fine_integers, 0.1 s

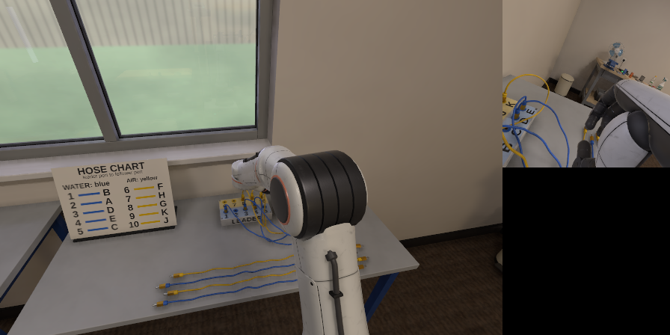R 620 -161 177, 12 -35 -93, -17 -93 33, 10, tips 24 44 154, 25 89 156, 9 61 105, -14 57 94, -30 56 84. Base. Camera 29 141 774, 82 -15 -56, -18 -98 0
61959,-16114,17719,27803,-2069,2057,967,2441,4433,15415,2508,8936,15647,868,6125,10535,-1398,5699,9402,-3007,5574,8424,0,0,0

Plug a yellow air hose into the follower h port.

61070,-17828,17536,27619,-4183,2586,960,2434,4443,15414,2512,8962,15633,858,6146,10571,-1402,5699,9395,-3047,5588,8433,-1,5,0
